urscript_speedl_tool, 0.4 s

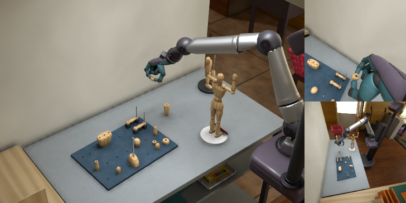R 6 1224 1744, -21 95 -22, -73 -1 68, 7, tips 18 31 106, 18 62 108, 6 44 68, -10 41 60, -21 40 55. Base. Camera 1517, 0 61 79, 100 0 0

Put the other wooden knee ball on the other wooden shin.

speedl(in_tool([-0.222, 0.011, -0.081, -0.05, 0.00, 0.16]), a=5)
rq_move(242)
set_thumb([0.000, 0.000, 0.000])
set_index([0.000, 0.000, 0.000])
set_middle([0.000, 0.000, 0.000])
set_ring([0.000, 0.000, 0.000])
set_little([0.000, 0.000, 0.000])
set_base([0.000, 0.000, 0.000])
